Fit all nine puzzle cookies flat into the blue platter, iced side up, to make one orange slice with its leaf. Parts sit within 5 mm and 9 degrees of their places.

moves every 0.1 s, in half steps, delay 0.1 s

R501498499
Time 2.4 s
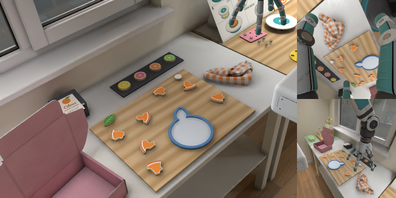C541 R581646520500600500428500431158t500410647i585472647m553573647r447573647l415472647e602511451

B500504500
B501515500
B502530500
B503544500
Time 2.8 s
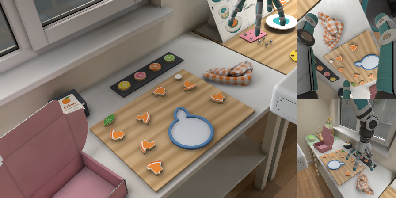C541 R578647517500600500428500431158t500410647i585472647m553573647r447573647l415472647e597511447

B503553500
B503558500
B503558501
B503553501
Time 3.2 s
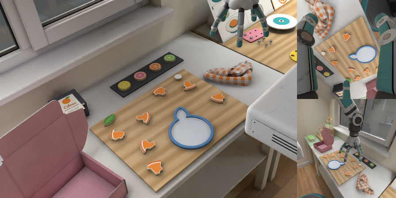C541 R558646500500600500428500431158t500410647i585472647m553573647r447573647l415472647e579511431

B502543500
B502531500
B501517500
hold
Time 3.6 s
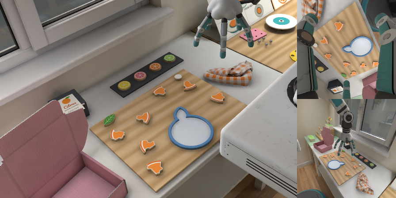C541 R546646490500600500428501431158t500410647i585472647m553573647r447573647l415472647e568512422

hold
hold
hold
hold
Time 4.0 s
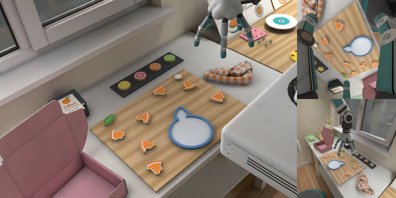C541 R547646491500600500428500431158t500410647i585472647m553573647r447573647l415472647e568512422

hold
hold
hold
hold
Ri505499498l495499498
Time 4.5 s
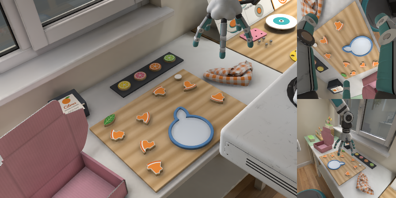C541 R547646491500600500428500431158t500410647i585472647m553573647r447573647l415472647e568512422

Ri513496493l487496493
Ri519494489l481494489
Ri518494488l482494488
Ri513496491l487496491
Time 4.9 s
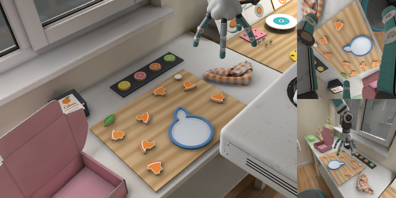C541 R547646491500600500428500431158t500410647i602467638m553573647r447573647l398467638e568512422

Ri509497493l491497493
Ri506498495l494498495
Ri505498496l495498496
Rt500502500m499499500r501499500
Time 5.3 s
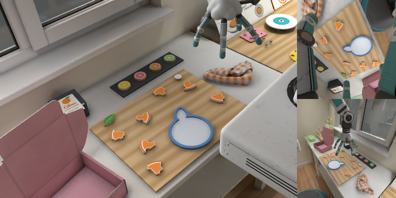C541 R547646491500600500428500431158t500410647i611464630m553573647r447573647l389464630e568512422

R497500500500504500500t500505500m497496500r503496500
R490500505500508500500t500508500m495493500r505493500
R479506511500516500500t500510500m494492500r506492500
R471512514500524500500t500510500m494491500r506491500
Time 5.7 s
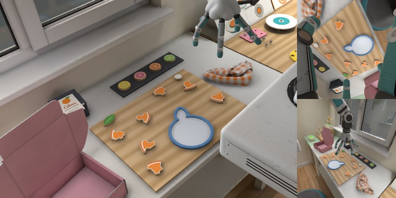C541 R544647492500600500423500436147t500418647i613463629m548566647r452566647l387463629e566513424

R461520518500530500500t500508500m494491500r506491500
R455528521501534501500t500506500m494491500r506491500
R454534523501536501500t500505500m494491500r506491500
R455536521500536500500t500506500m493491500r507491500
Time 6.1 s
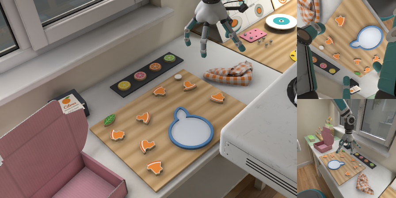C541 R536652496500600500411500454126t500427647i613463629m541557647r459557647l387463629e563516428

R455540521500536500500t500507500m493491500r507491500
R455544521501538501500t500508500m493491500r507491500
R455548521501538501500t500508500m493491500r507491500
R455552521501538501500t500508500m494491500r506491500
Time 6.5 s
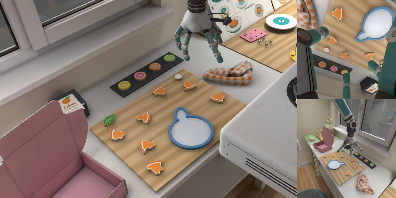C541 R525663502500600500401500484100t500437647i613463629m533545647r467545647l387463629e554526438

R455554521501538501500t500508500m497496500r503496500
R454556523500538500500t500508500m497497500r503497500
R454560523500538500500t500509500
R455562521501538501500t500505500
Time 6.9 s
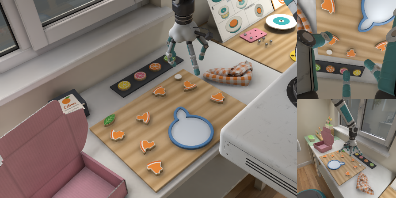C541 R514676507501600499401501513085t500447647i613463629m529540647r471540647l387463629e546538446

R455564521501538501500t500505500
R455566521501538501500t500504499i499500501m498496499r502496499l501500501
R454570523501538501500t500503500m500499500r500499500
R454572523501538501500t500501500
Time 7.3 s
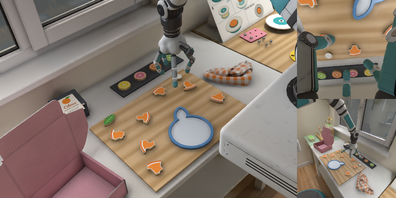C541 R504691512500600500409501541078t500452647i613463629m527538647r473538647l387463629e539553453

R455574521501540501500m501501500r499501500
R457572520501540501500
R460568520501536501500i500500499l500500499
R467560518501530501500
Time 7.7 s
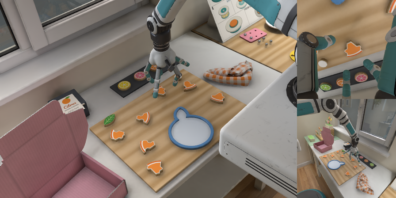C541 R494707517500600500424500565079t500452647i612463630m528538647r472538647l388463630e533572456

R478542512501520501500i501500499l499500499
R486524506501512501500i504499496l496499496
Ri504499496l496499496
R501502499500502500500
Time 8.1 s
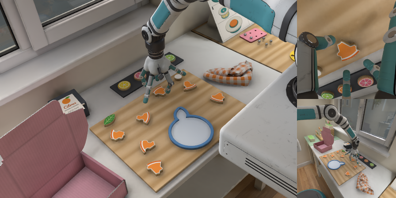C541 R490714519500600500432500573079t500452647i611464631m528539647r472539647l389464631e531580457

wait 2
Ri504499496l496499496
hold
R501496499
R503494500
Ri503499497l497499497
